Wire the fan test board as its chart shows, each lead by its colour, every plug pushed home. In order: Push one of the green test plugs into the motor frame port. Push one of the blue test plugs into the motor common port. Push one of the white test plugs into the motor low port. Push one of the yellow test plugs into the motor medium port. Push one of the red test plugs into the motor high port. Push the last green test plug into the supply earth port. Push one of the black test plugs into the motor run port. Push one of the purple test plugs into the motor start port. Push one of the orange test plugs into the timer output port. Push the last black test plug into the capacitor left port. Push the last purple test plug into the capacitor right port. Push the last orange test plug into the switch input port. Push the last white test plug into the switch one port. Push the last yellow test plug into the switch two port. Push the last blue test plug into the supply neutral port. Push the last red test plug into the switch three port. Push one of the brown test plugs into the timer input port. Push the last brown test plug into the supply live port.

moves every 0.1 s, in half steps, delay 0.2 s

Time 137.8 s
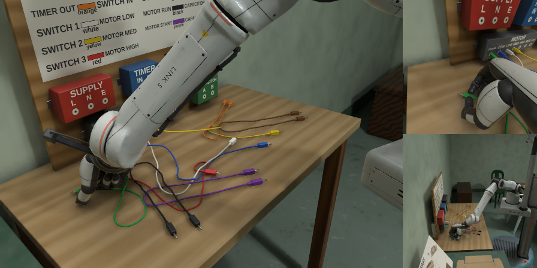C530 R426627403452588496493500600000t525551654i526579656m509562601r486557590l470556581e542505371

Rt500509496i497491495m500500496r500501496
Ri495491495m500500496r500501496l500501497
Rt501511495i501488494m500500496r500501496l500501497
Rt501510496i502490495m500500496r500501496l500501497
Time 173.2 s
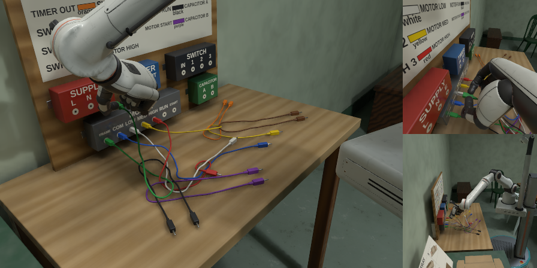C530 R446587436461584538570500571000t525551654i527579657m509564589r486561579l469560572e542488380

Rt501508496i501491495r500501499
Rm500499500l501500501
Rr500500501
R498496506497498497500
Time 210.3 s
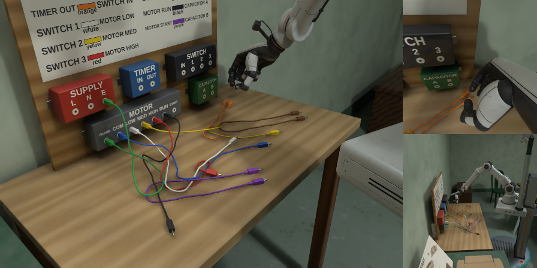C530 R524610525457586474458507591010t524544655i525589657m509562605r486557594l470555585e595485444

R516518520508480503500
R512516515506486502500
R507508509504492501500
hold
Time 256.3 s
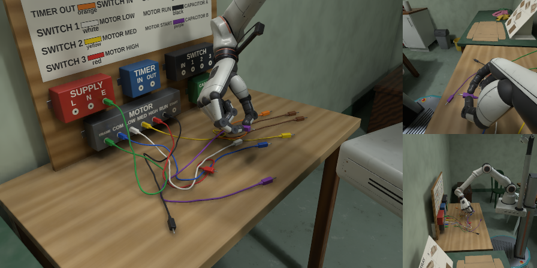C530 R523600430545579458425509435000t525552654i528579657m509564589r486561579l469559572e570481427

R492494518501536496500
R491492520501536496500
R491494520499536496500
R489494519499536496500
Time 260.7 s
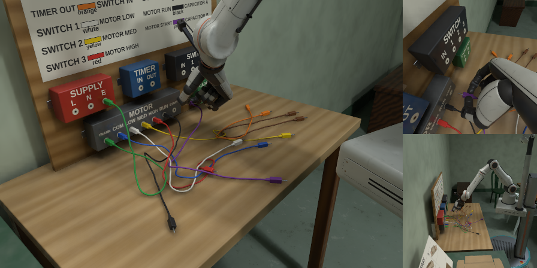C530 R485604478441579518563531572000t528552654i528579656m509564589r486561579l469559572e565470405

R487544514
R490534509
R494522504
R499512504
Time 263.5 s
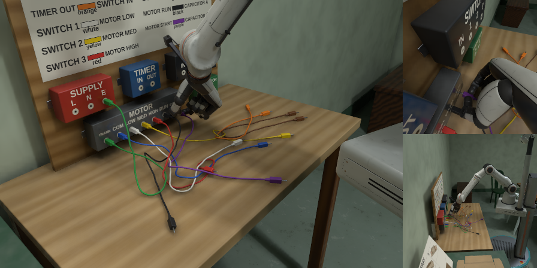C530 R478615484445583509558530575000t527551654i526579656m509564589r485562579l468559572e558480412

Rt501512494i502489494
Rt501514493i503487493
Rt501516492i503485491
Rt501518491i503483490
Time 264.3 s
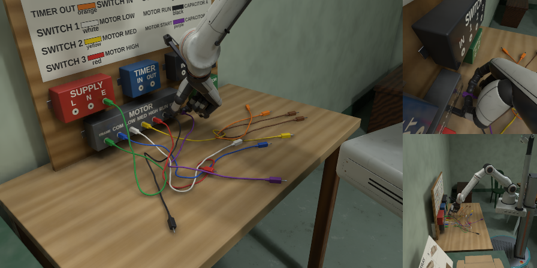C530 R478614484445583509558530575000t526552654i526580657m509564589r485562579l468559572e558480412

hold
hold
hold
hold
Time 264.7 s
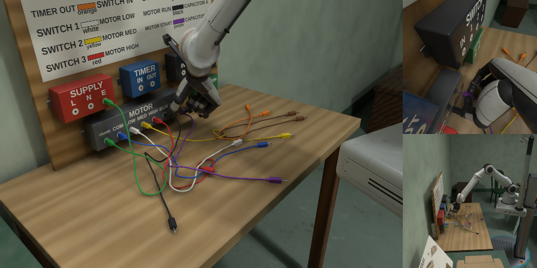C530 R478615484445583509559530575000t527552654i528580656m509564589r485562579l468559572e558480412

hold
hold
R496494501
R493494502
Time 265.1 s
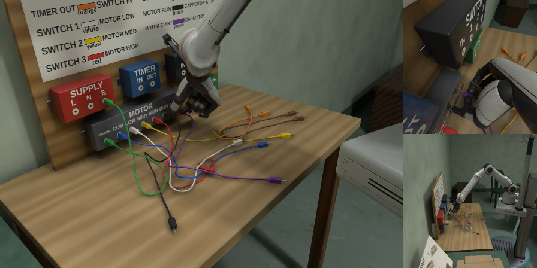C530 R478615484445583509559530575000t527552654i528580656m509564589r485562579l468559572e558480412

R490494503
R490494503
R491494501
R489494501
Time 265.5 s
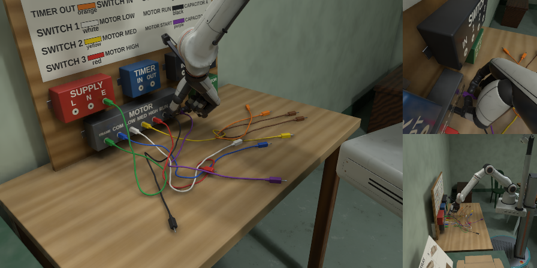C530 R477614485445583509559530575000t527553654i528580656m509564589r485562579l468559572e558480412

R489492502
R487492502
R486494504
R486494504
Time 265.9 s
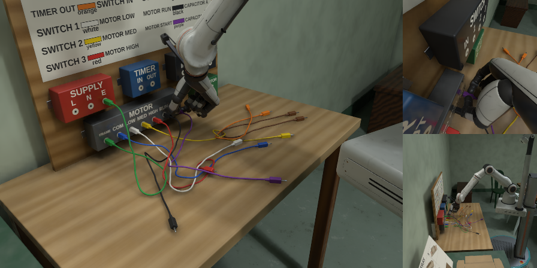C530 R476614485446583509559530575000t527553654i527580656m509564589r485562579l468559572e558481412

R485494506
R485494506
R486494504
hold
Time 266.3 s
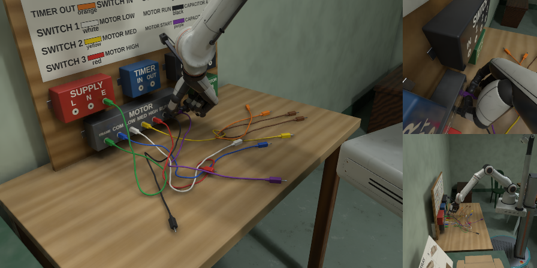C530 R476614486446583509559530575000t527553654i527580656m509564589r485562579l468559572e557482413

hold
R492494504t501509496i501489495
R496496505t501500500i500499500
R499496504t500499500i500501500
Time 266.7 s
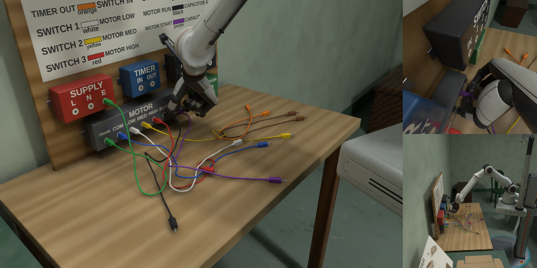C530 R476614486445583510559530575000t527553654i527580656m509564589r485562579l468559572e557482413

Rt500498500i500502500
Rt500498500i500502500
Rt500497500i500502500
Rt500494500i499507500m500498506r500497504l501498505
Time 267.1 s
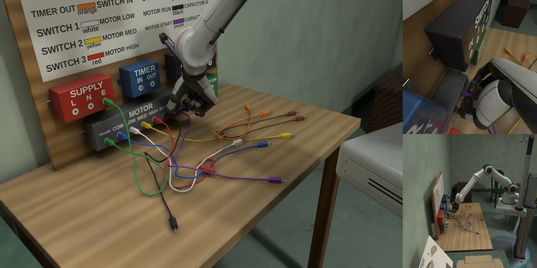C530 R475614487445583509558530575002t526550654i527583657m509564589r485562579l468559572e557482413

R503496499t499495500i498506499m500497510r500498504
R505490498m500497511r500497509l501498508
R510484495t499499500m499500509r500499506l501499505
R518478489m499501506r500499503l500500504
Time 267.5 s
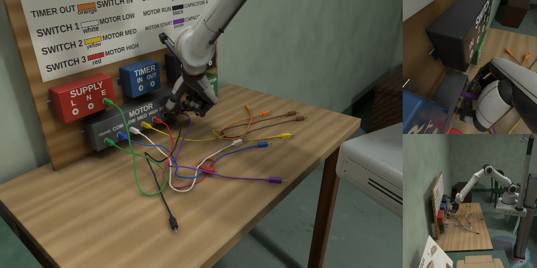C530 R475614487445583509558530575009t526545654i525589656m509561598r486559585l469557578e558481413

R526474486t499500500m500501504r500500503l501500502
R527472482l501500502
R525478481r500500503l501500502
R517488489r500500503l500500502
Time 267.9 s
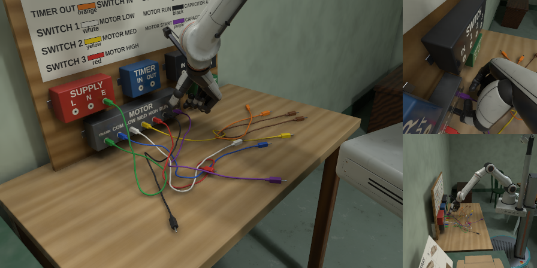C530 R480609484445583509558530575010t525544654i525590656m509562605r486558590l469556582e562476410

Rr500499502l500499502
Rr500499502l501499501
hold
R503496499
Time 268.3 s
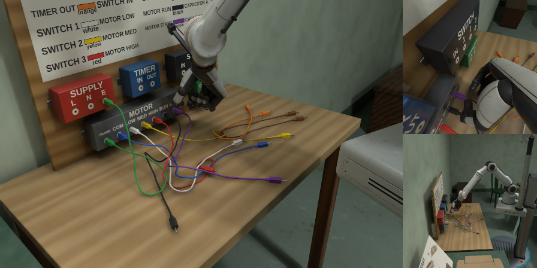C530 R481607482445583509558530575010t524544654i525590656m509562605r486557593l469555585e563474409

hold
hold
hold
hold
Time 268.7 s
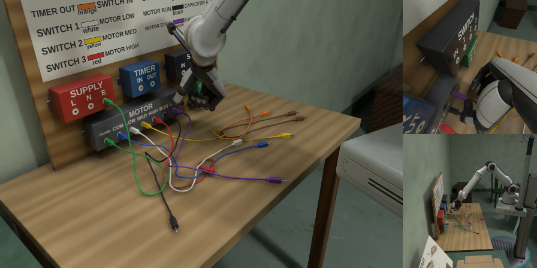C530 R481607482445583509558530575010t524544654i525590656m509562605r486557594l470555585e563474409

hold
hold
hold
hold
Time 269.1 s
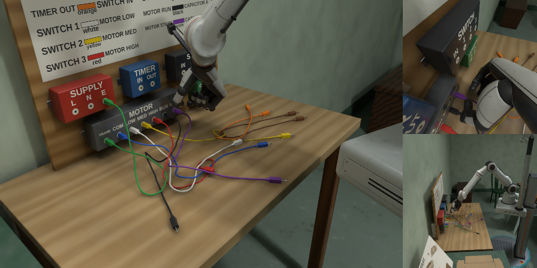C530 R481607482445583509558530575010t524544654i525590656m509562605r486557594l470555585e563474409

hold
hold
R517496506501506498500
R533492514502514494500
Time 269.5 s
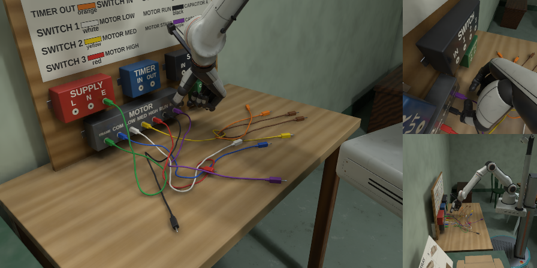C530 R481607482445583509558530575010t524544654i525590656m509562605r486557594l470555585e563474409

R548492521503520492500
R557494524505524491500
R566498529506528489500
R571500533506532487500
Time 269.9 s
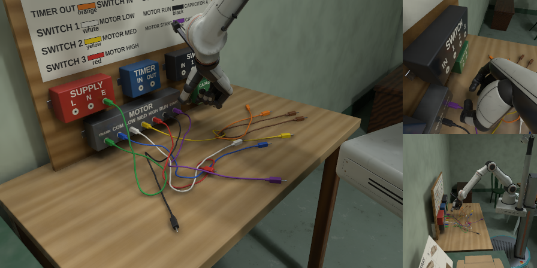C530 R493606488452586520572524565010t524544654i525590656m509562605r486557594l470555585e564473410

R573502534506532487500
R573502534506532487500
R575504534506532487500
R577506533506532487500
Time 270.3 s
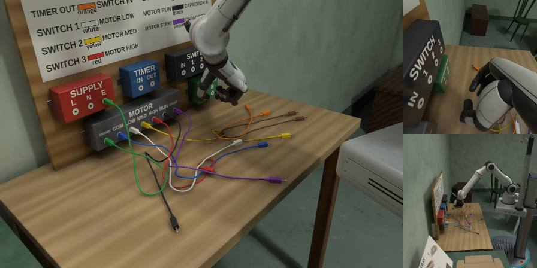C530 R507607496464588532585516550010t524544654i525590656m509562605r486557594l470555585e564475413

R576508532506532487500
R572512531506532487500
R567520527506530487500
R557526524506526489500
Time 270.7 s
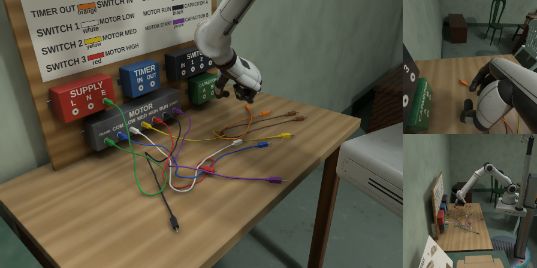C530 R523609504481588543595507529010t524544654i525590656m509562605r486557594l470555585e563479418

R545528518504520493500
R532526511504514495500
R519514507
R508504501501502498500
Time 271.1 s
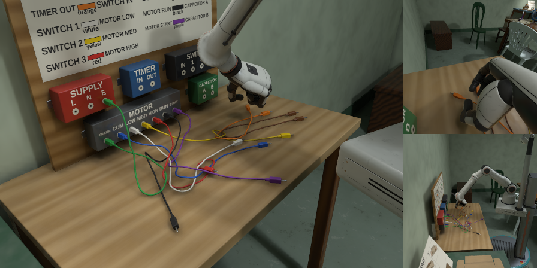C530 R533614508492588548599501514010t524544654i525590656m509562605r486557594l470555585e561486423

hold
hold
R499506516500504500500
R497514533500508500500
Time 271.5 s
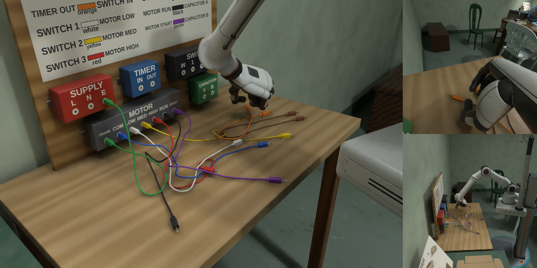C530 R534615509494588548599500513010t524544654i525590656m509562605r486557594l470555585e561487423

R500524538
R502530532
R503530522
R502526513
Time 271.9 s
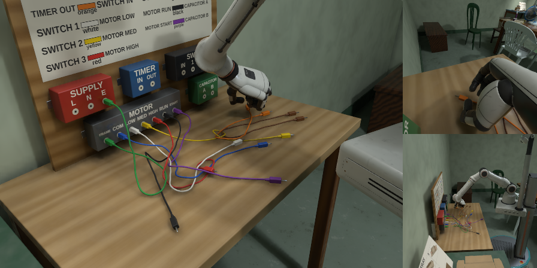C530 R534620516496588548600500509010t524544654i525590656m509562605r486557594l470555585e559495428

R498516506
R497506501
R494500500
R492500499
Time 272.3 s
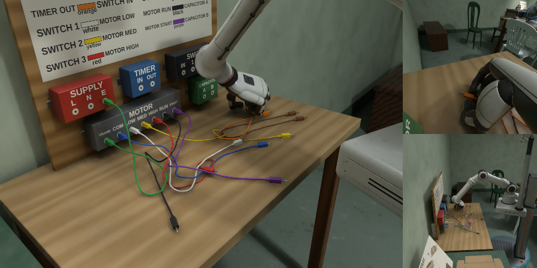C530 R533625518496588548600500509010t524544654i525590656m509562605r486557594l470555585e558499430

R494504498
R499510497
R503510499
hold
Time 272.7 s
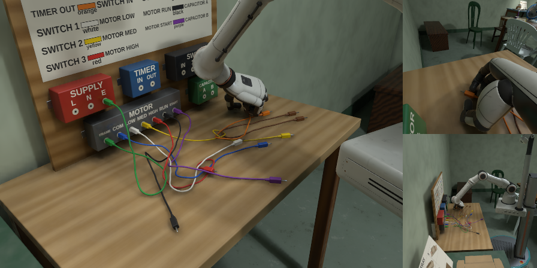C530 R531626518496588548600500510010t524544654i525590656m509562605r486557594l470555585e557500430

R504502499
hold
hold
hold
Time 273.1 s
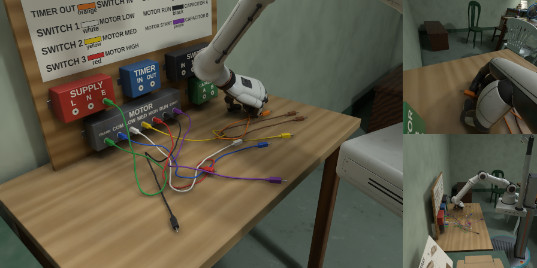C530 R531627518495588548600500510010t525545654i525590656m509562605r486557594l470555585e557500430

Rt500506498i500494498m500500498r500500498l500500498
Rt501513495i502487494m500500495r500500496l501500496
Rt502520492i503481491r500500496
Rt502516493i503485493m500500495r500500496l501501496
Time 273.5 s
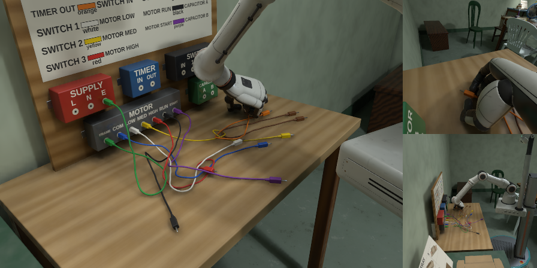C530 R532627518495588548600500510000t525552651i526582653m509562601r486557591l470555582e557501430

Rt501511496i502490496m500500496r500500496l501501496
Rt501507498i501493498m500500496r500501496
Rt500503499i500496499m500500496r500501496l500501497
Rm500500496r500501496l500501497
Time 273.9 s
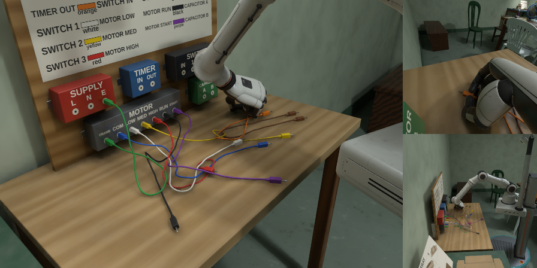C530 R532627518495588548600500510000t525553652i526582654m509562596r486557586l470557578e557501430

Rt500505497i501494497m500500496r500501496l500501497
Rt501504498i501496498m500501496r499501496l500501497
Rt500506499i501493498r499501497
Rm500502498r499502498l500501498
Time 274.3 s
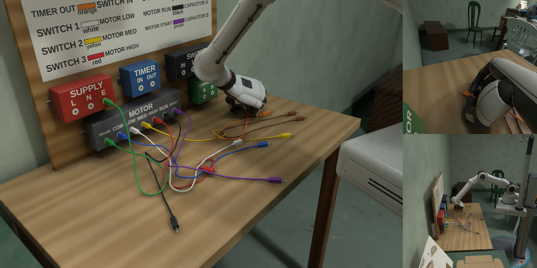C530 R532627518495588548600500510000t525553652i526582654m509562591r486558581l470558574e557501430

Rt500508498i501492497l500501499
Rt501510496i502490495r500502499
R500500500t501512495i502488494
R500498500t502515493i503485492
R502496501t502517492i503483491
R503494499t503517491i504482490
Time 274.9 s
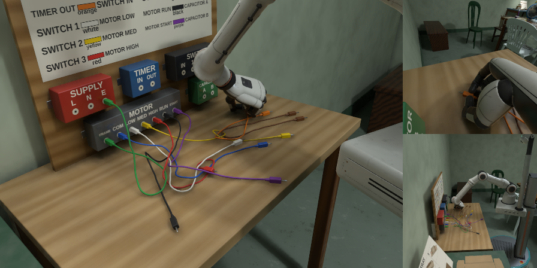C530 R532627518496588548600500510000t525554653i526582655m509564589r486560579l469559572e557501430

R503490499t502514493i503486492m500500499r499501499
Rt501509495i500490494m500501498r499502498l500501499
Rt501506497i496494496
Rr500501500
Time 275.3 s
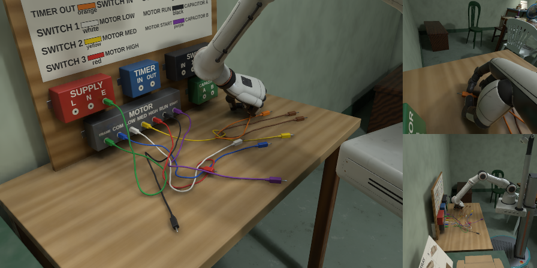C530 R531625518495588548600500510000t524554653i527581656m509564588r485561579l468560572e557500430

Rm500499501l501499501
Rr500500501
hold
R503500499t501503499i501497499
R503504499t499500500i500499500m500501499r500500499l500501499
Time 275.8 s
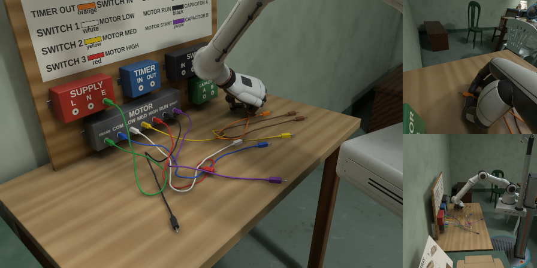C530 R532626518495588548600500510000t524553653i526581655m509564588r485562579l468560572e557500430

R503504499500500506500t500499500i500501500
R504500499499500516500t500498500i499502500
R504496499498500525500t501498500i500502500
R504494499497500527500t500497500i499503500
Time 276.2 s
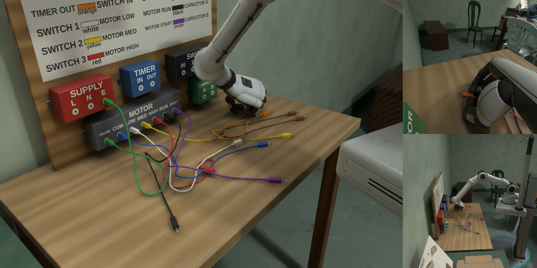C530 R531626518493587548599503510001t524552653i526583656m509565587r486562578l468560571e559498430

R504494499499500521500t500495500i499506500m500498506r500497504l501497503
R504496499499500510500t500495501i499507501m500497510r500497508l501496508
R503498499499500504500t500496501i499506501m499500510r500498506l502497509
Ri499505502m499500509r500499509l501499506
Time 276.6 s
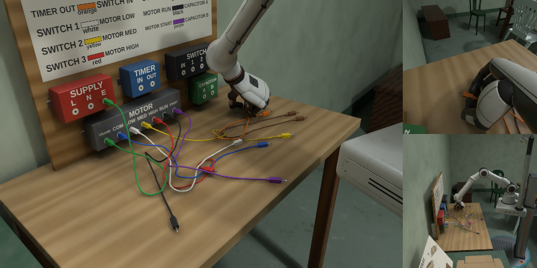C530 R531626518478586547598519510006t524547653i525587655m509563591r486559581l468558573e563492430

Rm500500503l500501504
Rt500507500i500498501m500499506r500499507l501499504
R504502499t500506500i500497501
Ri500496501l501499502
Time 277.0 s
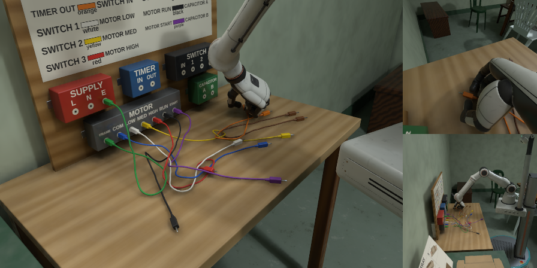C530 R531625518478586547597520509010t524545654i525590656m509562601r486558591l469557582e563491430

Rt500502500i500496501
Ri500496501
Rt500502500i500496500
Rt500503500i500495500
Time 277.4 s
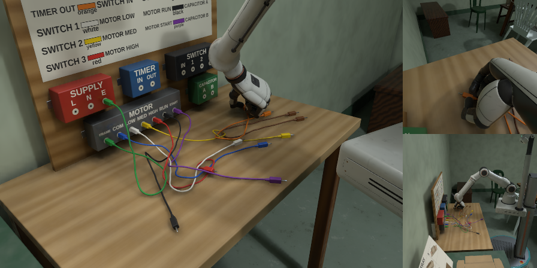C530 R531626518478586546598520509001t524551654i525585656m509562605r486557594l470555585e563491430

Rt500503500
Rt500499500i500500501
Rt501506496i501493496m500500499r500500498l500500498
Rt502514492i503486492m500500495r500500496l501500496
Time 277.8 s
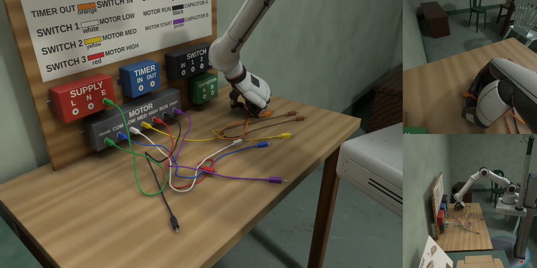C530 R531626518478586546598520509000t524552655i526582657m509562605r486557594l470555585e563491430

Rt503520490i504481489r500500496l501501496
Rt502518491m500500495r500500496l501501496
Rt502519491i504480489m500500496r500500496l501501496
Rm500500496r500501496
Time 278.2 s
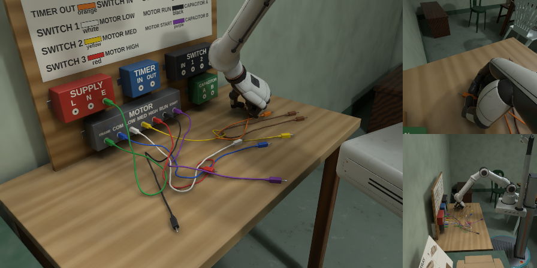C530 R531626518478586546597520509000t525554653i526581656m509562599r486557589l470556580e563491430

Rm500500496r500501496l500501497
Rm500500496r500501496l500501497
Ri504480488m500500496r500501496l500501497
Rm500501496r499501496l500501497
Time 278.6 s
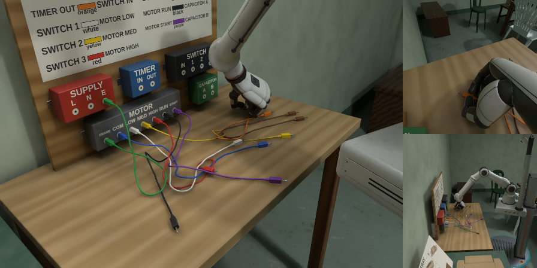C530 R531626518478586546597520509000t525553654i526581657m509562594r486558584l470558576e563491430

hold
Rm500502498r499502498l500501499
R502496501
R502488501
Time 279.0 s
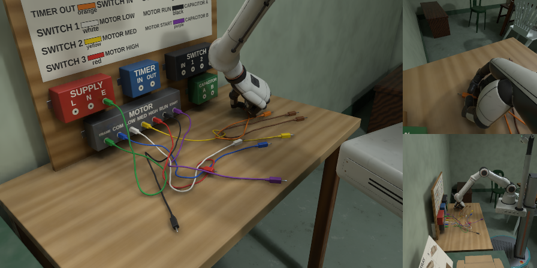C530 R531626518478586546597520509000t525554654i528581657m509563590r486559580l469559573e563491430

R502478501t502517491i502482488m500500499r500502499l500500499
R503470499t501512494i501486491m500500498r500502498l500501499
R504466489499498497500t501508497i501490494m500501498l500501498
R503458472498494495500t501507497i502491495l501500499
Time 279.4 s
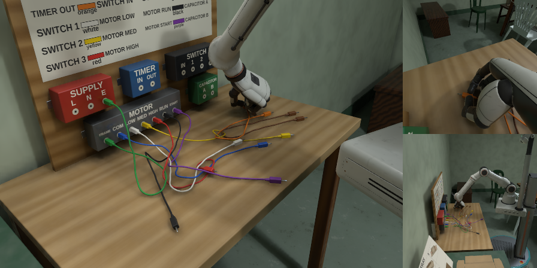C530 R531623518478586547597520510000t524554654i526581657m509564589r486561579l469559572e564489429

R500448451498488493500t502508496i502490494m500500501l501500500
R490440437501484492500
R476436428501482492500t501511495i502488493r500500501l501500501
R458440424503480492500t501513494i502486491
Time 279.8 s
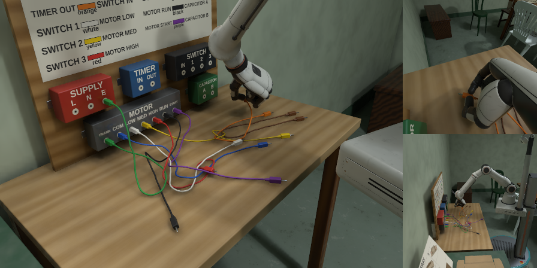C530 R531613510478587544597517516000t525553654i526581657m509565588r486562578l469560571e567479421

R445448426504480495500t502515493i503484490
R440452429504478495500t503517492i504482489
R436452427504478495500t503519490i504480487
R436454427505478498500
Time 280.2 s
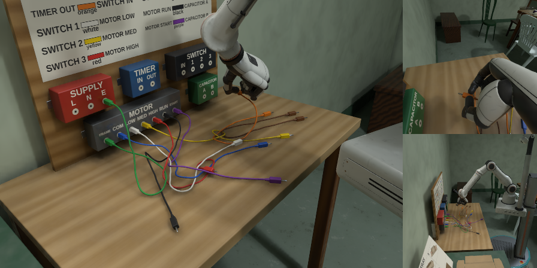C530 R521601494475587543595511530000t525553654i526581657m509564588r486561579l469560572e567470409

R433456430505476498500
R430454433505476498500
R423454440506476500500
R420456451506476500500
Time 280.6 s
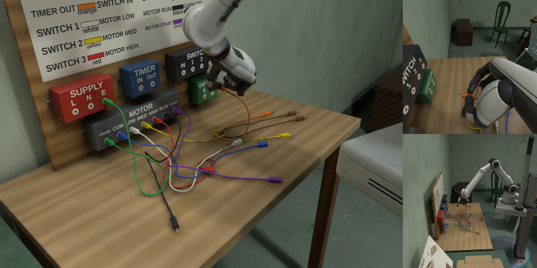C530 R504590477470586542587506549000t526554654i528581657m509564588r486561579l469560572e567466398

R414460460506478500500
R409462469506478500500
R413464476506478500500
R425466485506482502500
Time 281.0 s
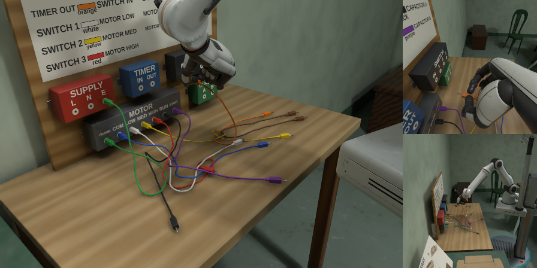C530 R488582468465584541579503561000t526554654i528581657m509564588r486561579l469560572e564466392

R445488494506488502500
R466522507
R480542514501496503500
R489542513t502516492i501482488
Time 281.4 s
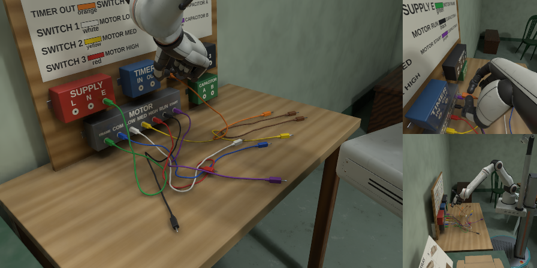C530 R472578465461583541572500570000t526554654i529581657m509564588r486561579l469560572e558470391

R496528507t502518491i501480487
R499520504
R501510503
Rt502515493i500484489r499500499
